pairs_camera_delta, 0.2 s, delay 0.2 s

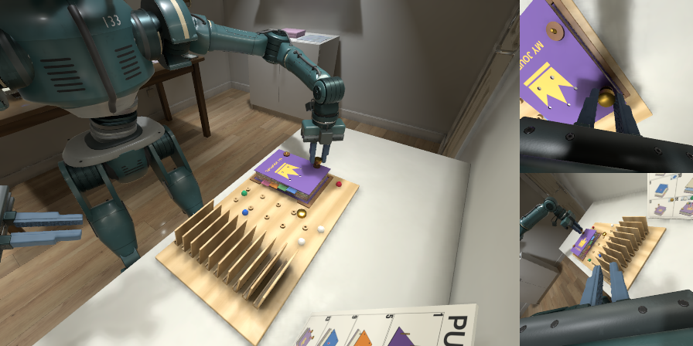R -278 81 364, 83 7 55, 22 87 -43, 12. L 176 -44 745, 2 77 63, 100 -5 3, 24. Base. Camera 522, -2 -77 -63

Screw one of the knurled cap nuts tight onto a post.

R: position x=+0 y=+0 z=+0 | L: position x=+0 y=+8 z=+5 rotation rx=+0.0 ry=+0.1 rz=-0.1 grip=-24 | base forward=+0 left=+0 turn_left=+0.0
